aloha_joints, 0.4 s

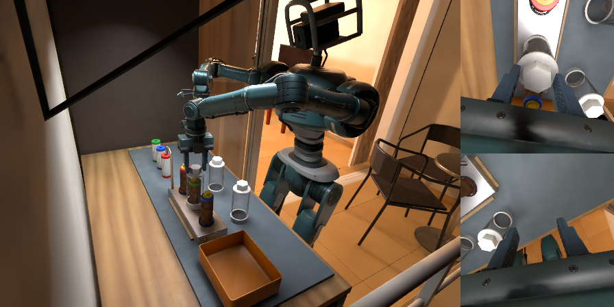R joints 96 64 -92 123 -86 91 -102, 373 -253 250, -1 0 -100, -33 -94 0, 56. L joints 106 4 -119 74 -65 70 144, 503 -3 208, 0 1 -100, -99 13 0, 49. Torso joints 482. Base. Camera 824 744 671, -47 -77 -44, -87 49 7
[1.856, 0.076, -2.077, 1.295, -1.139, 1.217, 2.506, 0.45, 1.674, 1.123, -1.613, 2.149, -1.496, 1.589, -1.778, 0.51, 0.482, 0.000, 0.000, 0.000]

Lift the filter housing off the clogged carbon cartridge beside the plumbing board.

[1.801, 0.105, -1.990, 1.299, -1.230, 1.272, 1.706, 0.45, 1.674, 1.123, -1.613, 2.149, -1.496, 1.589, -1.778, 0.51, 0.482, 0.000, 0.000, 0.000]
